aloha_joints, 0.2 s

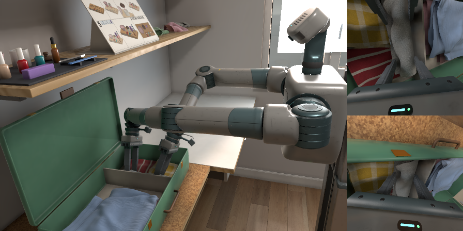R joints 91 14 -111 100 -115 44 -78, 624 112 49, 29 43 -86, -2 90 44, 61. L joints 87 -4 -113 37 89 -94 43, 759 116 51, -6 44 -89, -2 90 44, 62. Torso joints 684. Base. Camera 185 1012 738, 33 -86 -38, -94 -33 -7
[1.523, -0.065, -1.966, 0.637, 1.548, -1.642, 0.743, 0.48, 1.580, 0.239, -1.931, 1.743, -2.013, 0.775, -1.368, 0.48, 0.684, 0.000, 0.000, 0.000]

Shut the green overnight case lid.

[1.531, -0.041, -1.936, 0.668, 1.566, -1.624, 0.746, 0.51, 1.607, 0.221, -1.943, 1.737, -1.970, 0.816, -1.388, 0.51, 0.684, 0.000, 0.000, 0.000]
